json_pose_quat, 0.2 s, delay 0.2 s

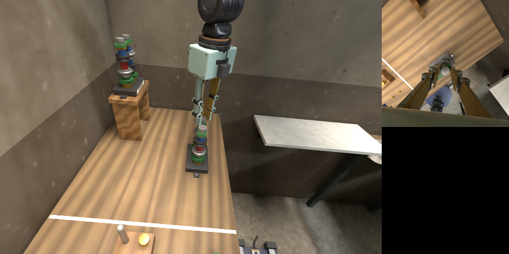R 736 166 211, 0 0 -100, 25 -97 0, 37. Base. Camera 301 462 566, 68 -39 -62, -44 -89 8
{"arm": {"position": [0.736, 0.166, 0.211], "rotation": [0.001, -0.992, -0.126, -0.002], "gripper": 0.037}, "base": [0.000, 0.000, 0.000]}

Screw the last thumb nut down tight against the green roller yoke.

{"arm": {"position": [0.735, 0.167, 0.211], "rotation": [0.000, -0.992, -0.128, -0.002], "gripper": 0.014}}
